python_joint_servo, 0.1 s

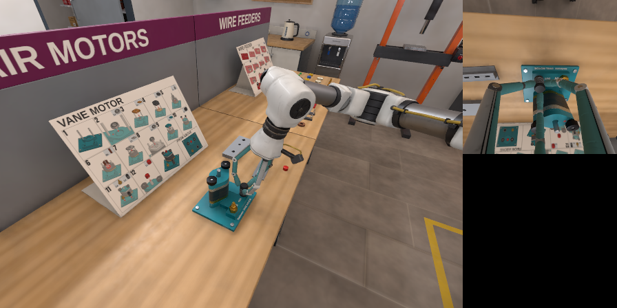R joints 71 53 -58 106 -110 94 169, 568 -206 917, 27 5 -96, 52 83 19, 22, tips 0 -17 199, 15 8 199, -15 9 200. Torso joints 311. Base. Camera 442 228 1377, 29 -74 -61, -92 -40 4
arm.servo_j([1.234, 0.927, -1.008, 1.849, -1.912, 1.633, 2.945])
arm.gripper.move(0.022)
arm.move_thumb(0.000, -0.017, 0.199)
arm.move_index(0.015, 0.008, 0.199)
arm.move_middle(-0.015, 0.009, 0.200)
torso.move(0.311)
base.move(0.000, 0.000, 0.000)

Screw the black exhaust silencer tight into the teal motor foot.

arm.servo_j([1.254, 0.935, -1.036, 1.851, -1.905, 1.618, 2.627])
arm.gripper.move(0.024)
arm.move_thumb(0.000, -0.017, 0.198)
arm.move_middle(-0.016, 0.010, 0.200)
